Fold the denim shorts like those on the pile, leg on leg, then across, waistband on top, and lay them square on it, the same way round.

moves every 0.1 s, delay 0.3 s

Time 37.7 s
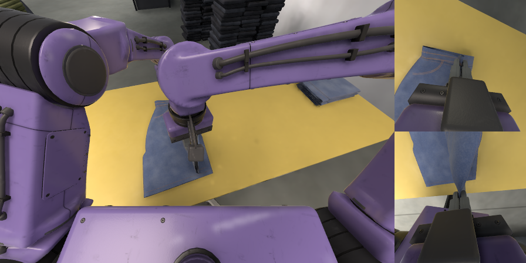C559 R494587291498600499593502536006e576517279 L468608388499589545592483536007e455525288 E500558

R504500499500502500500 L510499501
R503500499 L508499501500501500500
R503500500 L507500501
R503499500500501500500 L506500501500501500500
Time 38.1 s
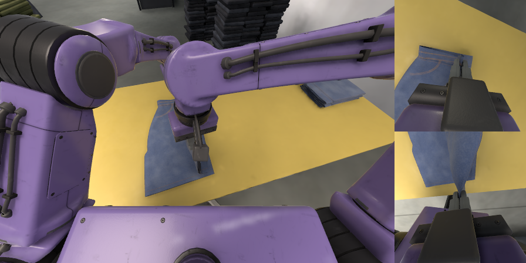C559 R496587291498600499594502534006e579517278 L474608389500589545593483533007e457527289 E500558

hold
hold
hold
hold
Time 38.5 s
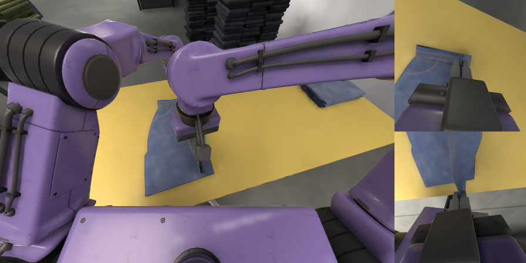C559 R497587291498600499595502532006e580516278 L476608390500590545593483533007e458528289 E500558

hold
hold
hold
hold
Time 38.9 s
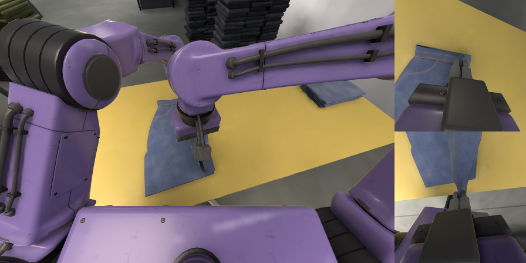C559 R497587291498600499595502532006e580516277 L476608390501589545593483532007e458528289 E500558

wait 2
R491503496 L495501497500500499500
R482506492 L489502495501501498500e484493499
R473510490 L484505494501501497500e479491499
R468513489 L481507494501501496500e478492499
R465518489 L480509494501500496500e481493499
R465521488500500500500 L480511493501500496500e481494499
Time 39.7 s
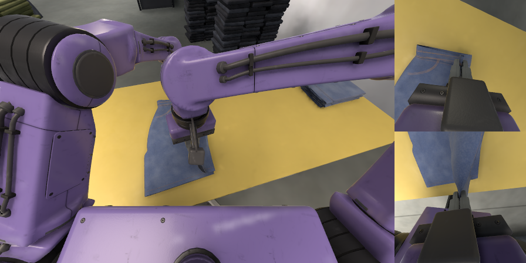C559 R494588289498600499595502532006e577516278 L474609389502589545593482532007e456527289 E500558

R465523488 L481513493502500496500e480495500
R466525488501501500500 L481514493502500496500
R467527489 L482515494502500496500
R470529490 L483515495501500496500
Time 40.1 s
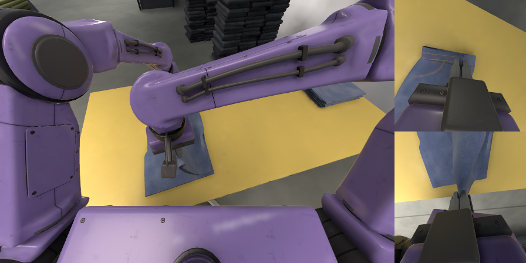C559 R482594285499600499595502532006e565515280 L468612386506588546592477531007e449525288 E500558

R474527492500500500500e468511506 L486515495501500496500
R480524494 L488513496501500497500
R487516496 L493509497
L496504499500500499500
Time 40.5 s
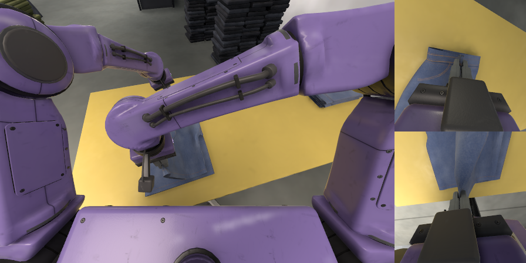C559 R472602282499600500595501531006e551517281 L462617385510587548591473531007e442524289 E500558

hold
hold
hold
hold
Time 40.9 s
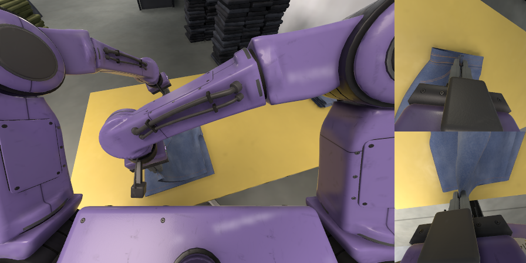C559 R467609280500600500595500531006e544520282 L459620384513586549590470530007e438524289 E500558

hold
L502499500 B500500501
R501499500 L503499500 B500500504
R501499501 L504500501500501500500 B500500507
R502500501500501500500 L505500501 B500500510
R503500501 L507500502500502500500 B500500512
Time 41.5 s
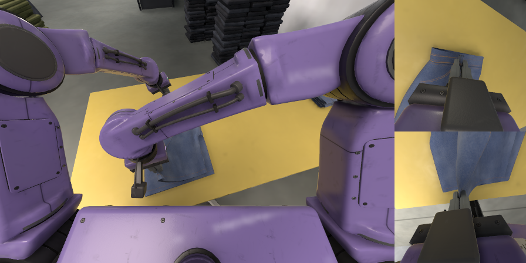C559 R467609280499600500595501531006e544519282 L459620384513586549590469530007e438524290 E500558

R504500502500502500500 L510499502 B500500514
R505500502500503500500 L514499503500502500500 B500500516
R506500503500503500500 L517500503500503500500 B500500518
R508500503500503500500 L520500504500504500500 B500500520
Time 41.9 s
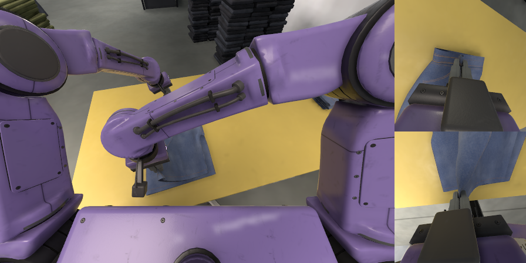C559 R467609281499600500595501530006e544519282 L461620384513587548591470529007e439525290 E500558

R509499504500504500500 L522500504500504500500 B500500522
R510499504500504500500 L525500504501504500500 B500500523
R510500504500505500500 L528499504501504499500 B500500524
R511500504500505500500 L530500504500505499500 B500500524
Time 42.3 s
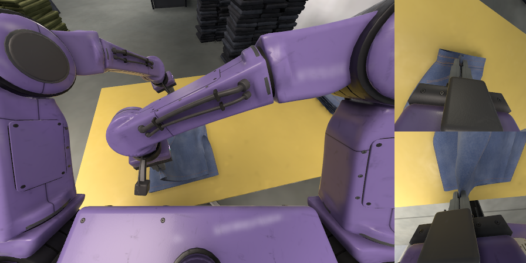C559 R469609282499600500596501527006e546519282 L466620385515587548592470526007e441526291 E500558

R512500505500506500500 L532500504500505500500 B500500524
R513500505500506500500 L532500504500506500500 B500500524
R513500504500506500500 L534499503500506500500 B500500524
R513500504500505500500 L533499502500506500500 B500500524
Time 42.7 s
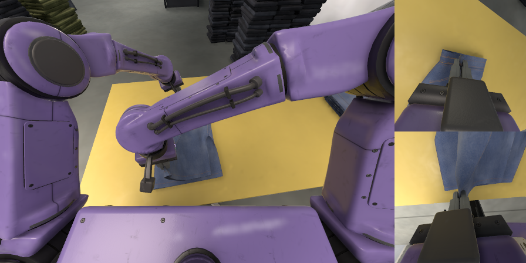C559 R473609283499600500598501522006e549517282 L475620387518586547593469521007e444528293 E500558

R513499504500505500500e511499501 L532499502500505500500 B500500523
R512499504500505500500 L532500502500505500500 B500500521
R512499503500505500500 L532500502501505499500 B500500520
R512500503500505500500 L531500501501505500500 B500500518
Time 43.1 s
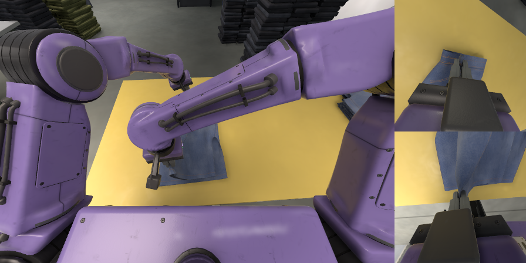C559 R477609285499600500599501516006e552516281 L485620388520586546594470516007e448532294 E500558

R511500502500505500500 L528500499500505500500 B500500516
R511500502500505499500 L526499499500505500500 B500500514
R510500502500504500500 L524500499500504499500 B500500512
R508500502500503500500 L521499499500503499500 B500500509
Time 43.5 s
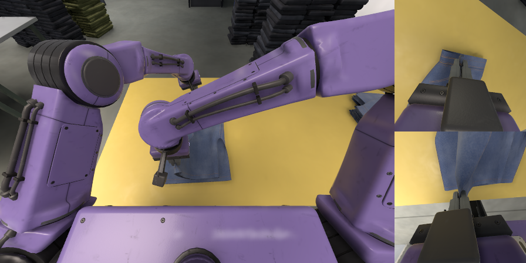C559 R481609286499600500600501509006e556516280 L498621389524586545595469509007e454535296 E500558

R507500501500503500500 L518499499500503500500 B500500506
R506500501 L515499499500503500500 B500500504
R505499500500502500500 L512500499
R504499501500502500500 L509500500
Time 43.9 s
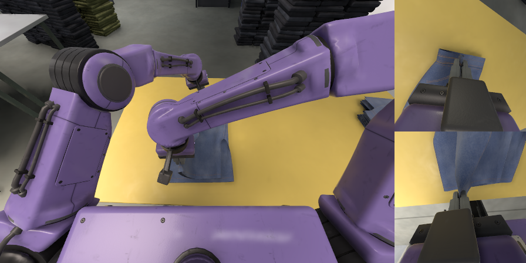C559 R485609287499600500600501504006e559515279 L506620388526586543595469504007e457538296 E500558

L506500500500501500500
R502500500 L504500500
hold
L502500499
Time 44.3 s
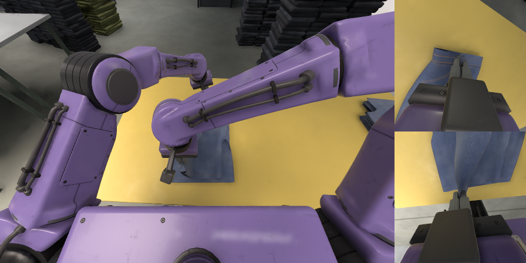C559 R487609287499600500600501501006e561514279 L511620388527586542595469502007e459540297 E500558

hold
hold
L499500500
hold
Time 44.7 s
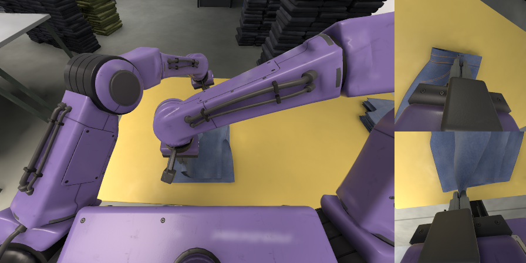C559 R487609288499600500600501500006e561514278 L512620388527586542595469501007e460540297 E500558

hold
hold
hold
Re505507510
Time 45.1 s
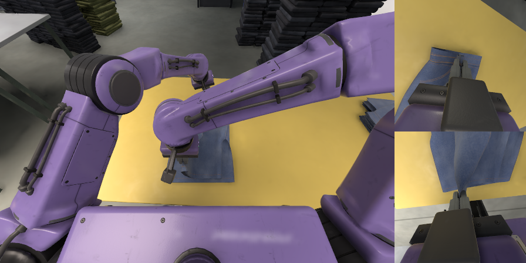C559 R487609287499600500600501500006e561514278 L512620388527586542595469501007e460540297 E500558

Re510517521
Re514526531
Re515531533
Re514534533
Re512537531
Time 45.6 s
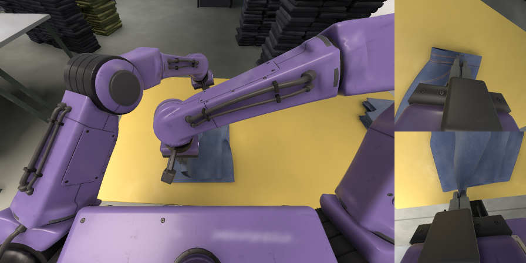C559 R487609287499600500600501501006e562516281 L512620388527586542595469501007e460540297 E500558

R498503500e506534527 L500501500
R494509500500500499500e495524519 L499504500500500499500
R490517500500501497500e482514512 L497509500500501498500
R486524499500500494500 L493513499500501497500
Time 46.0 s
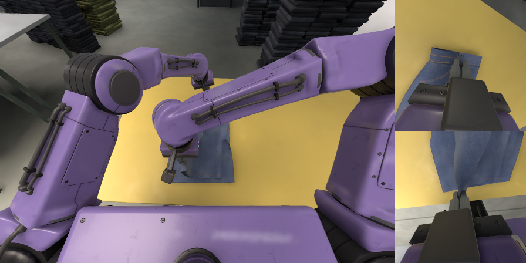C559 R487609287499600500600501501006e567527293 L512620388527586542595469501007e460540297 E500558

R484528499500500492500 L491515499500501496500
R484531499500500491500 L491516500500500496500
R486532500500500491500e461512504 L493517500500500496500
R489532500500500492500e463515503 L494518500500500496500
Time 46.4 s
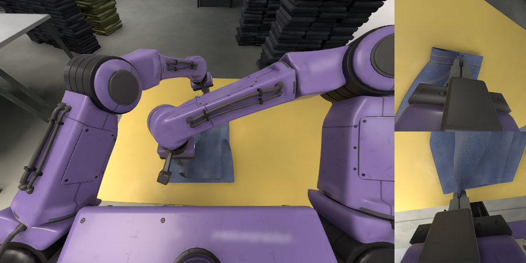C559 R484614288502600500600498500006e563534298 L511623388529586542595468500007e458541298 E500558

R491531500500500492500e469519505 L495517500500500496500
R494527500500500493500e475519504 L496516500500500496500
R496523500500500494500e479517503 L497513500
R497517500500500496500e486512502 L499510500501500498500
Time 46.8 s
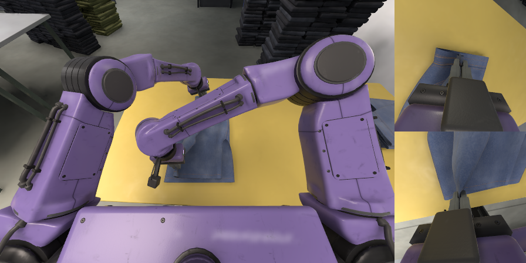C559 R480623287512599500599488500006e549538299 L509628388533585542593464500007e455543300 E500558

R499512500500500497500 L500506499
L500503499500500499500
hold
hold
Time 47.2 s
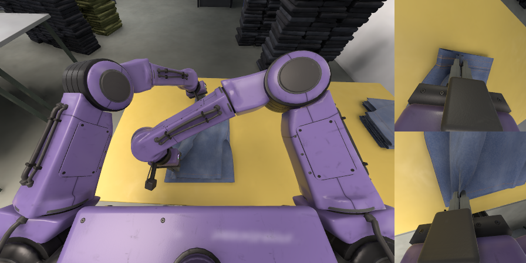C559 R478633287521598500598479500006e541543300 L507634388536583542592460500007e452545302 E500558

hold
R504495499500500498500 L503497500500500498500
R508489498500500496500 L505493500500500496500
R512483498500500493500 L507490499500500494500
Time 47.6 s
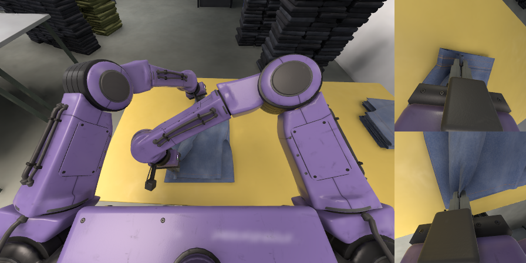C559 R478635288522597500597478500006e540544300 L507635388537583542591459500007e451546302 E500558

R515480497500500492500 L507489499500500492500
R517478497500500490500e501486492 L508488499500500491500
R519477497500500490500 L510487499500500490500
R521475498500500489500 L511485499500500490500
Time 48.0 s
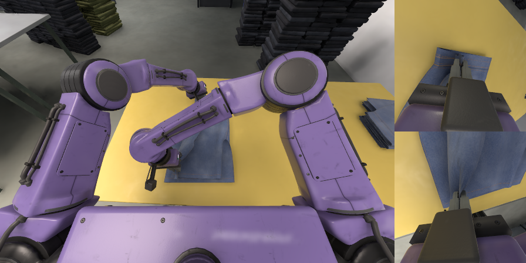C559 R480632287526597500597474500006e540542299 L508633388540581542590456500007e450546302 E500558

R523473498500500488500 L512484499500500490500
R525472498500500488500 L513484499500500490500
R527471498500500488500e506480488 L514484500500500490500
R528471499499500488500e508481488 L515484500500500489500
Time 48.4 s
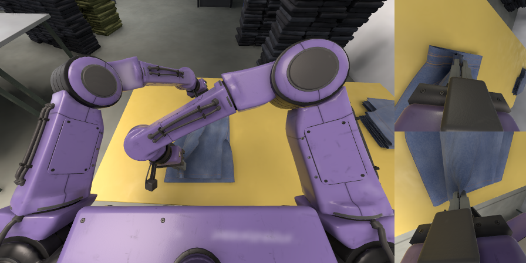C559 R486624286537593500593463500006e541536296 L511629387549577542584446500007e445545303 E500558

R530470500499500487500e508481486 L516483501500500489500
R530469500500501487500e507479483 L517483500500500489500
R531469500500501487500e507478481 L516482500500500489500
R532469499500500487500e508478480 L517483499500500489500
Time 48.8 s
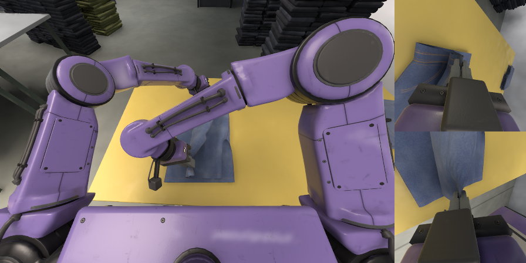C559 R494616286548588500588452500006e543529292 L515624387556571542579438500007e441546304 E500558

R533471500500500487500e510480480 L518485500500500490500
R533472500500500488500e511481480 L519486500500500490500
R534473500500500489500e512482480 L519487500500500491500
R534474499500500489495e513482479 L518486500500500491500
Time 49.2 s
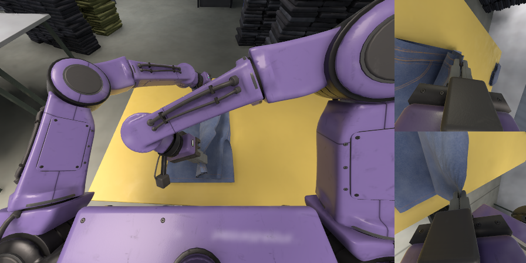C559 R506604286562579500579438500006e546522286 L522617387566562542569427500007e437549305 E500558

R533475499500500489500e512483479 L518487500500500491500
R531476499500500489500e511485478 L517488499500500492500
R530478500499501490500e511486479 L517489499500500492500
R530481500499501491500e512488481 L517491499500500493500
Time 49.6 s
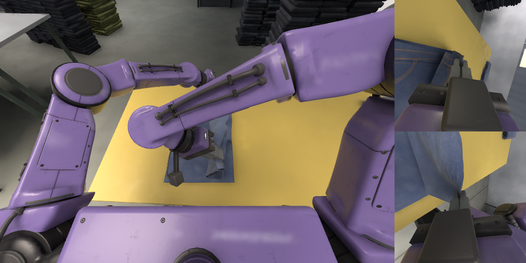C559 R517595286571570500570429500003e551515279 L528613387572555542560420500007e437552305 E500558

R530484499500500492500e513490483 L517492500500500494500
R528486499500500493500 L517494500501500496500
R526488499500500494500 L516495500501500496500
R523489500500500495500 L514495500500500496500
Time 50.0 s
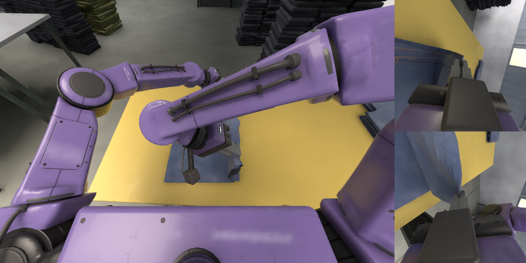C559 R528587286579561499561421500003e555510272 L534609387577548542553415500007e437555307 E500558

R519491500500500495500 L511497499500500497500
R512493500 L507498500500500498500
L504498500
hold
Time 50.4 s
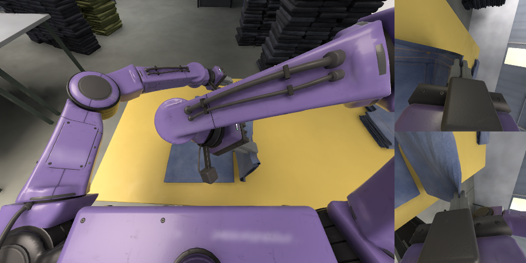C559 R536583286583556499556417500003e560507267 L539607387579544542549413500007e439558307 E500558

R500500500
hold
hold
hold
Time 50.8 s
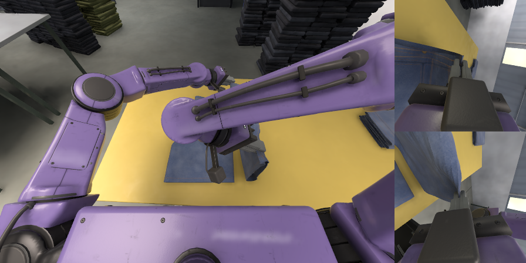C559 R540581286585553500553415500003e561506264 L541606387580543542547412500007e441559307 E500558

hold
hold
hold
hold
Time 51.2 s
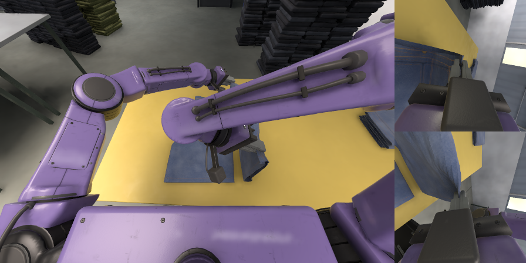C559 R541581286585553500553415500003e561506265 L542606387580543542547412500007e441559307 E500558

Re505504509
Re510508518
Re513511524
R499501500e510511522 L499500500
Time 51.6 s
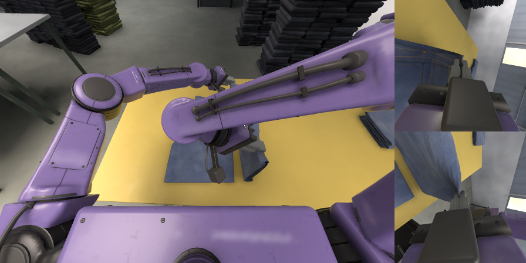C559 R540581286585553500553415500003e561506265 L542606387580543542547412500007e441559307 E500558

R493503500 L496502500
R486506500 L491503499500500501500
R478509500 L487504500
R474512501 L484505500500500501500
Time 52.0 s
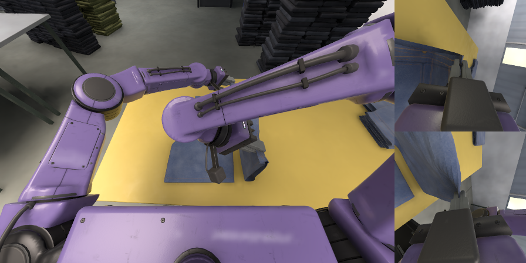C559 R540581286585553500553415500003e565510271 L541607387580543542547412500007e440559307 E500558

R471513501 L483507500500500501500
R470515502e470511513 L482508500500500502500
R468517501e469514514 L481508500500500502500
R467520501500500501500e470517516 L481509500500500503500
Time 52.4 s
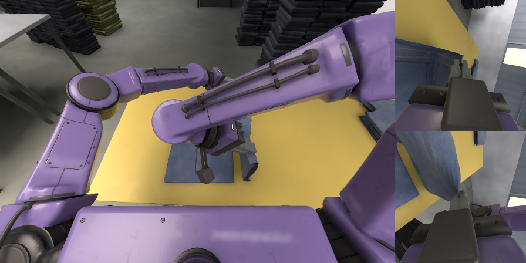C559 R535583286585553499553415500003e559512275 L538608387580543542548412500007e438559307 E500558

R468523501500500502500e471519516 L481511500500500503500
R469526501e473522517 L482512500500500503500
R469529500500500503500e474523517 L482513500500500504500
R469530500500500503500e474525516 L483514499500500504500
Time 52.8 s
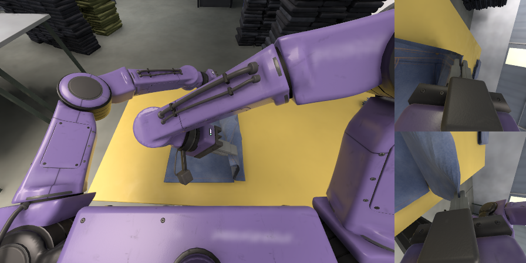C559 R525589286585553499553415500003e548516279 L532610387579545542550413500007e433558307 E500558

R470530500500500504500e478527517 L483513500500500504500
R471529500501500505500e482529517 L484514500500500504500
R473529500501500506500e486530518 L486514500500500504500
R475528500500500507500e490531519 L488514500500500504500
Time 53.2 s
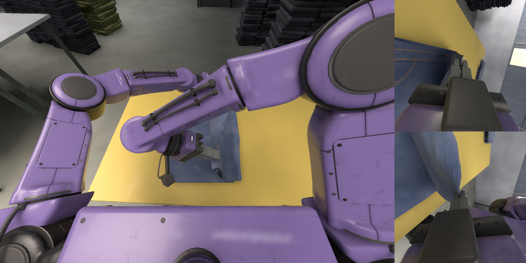C559 R513599287583555499555417500003e538524285 L525615387576549542554416500007e429558307 E500558

R478527500500499507500e492529517 L489512500500500504500
R480525500500499507500e494526514 L489512500500500504500
R482522500500500506500e494522510 L491511500500500504500
R485518500500500505500 L493508500
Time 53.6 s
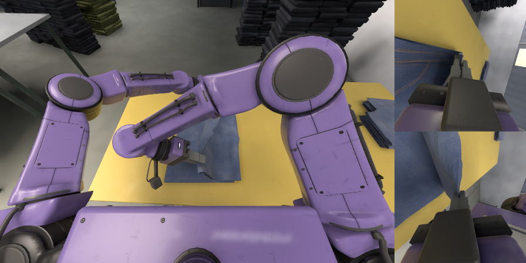C559 R503609287580560499560420500003e532534291 L520620387574552542558418500007e427558307 E500558

R490511500 L496505500500500502500
hold
R499501499 L499501500
R500500499500500501500
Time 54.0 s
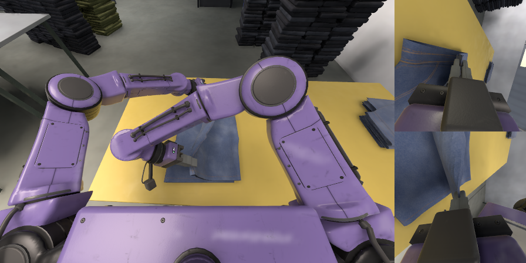C559 R497616287576565499565424500003e529542295 L517624387572555542561421500007e427558307 E500558

hold
hold
hold
Re504510507
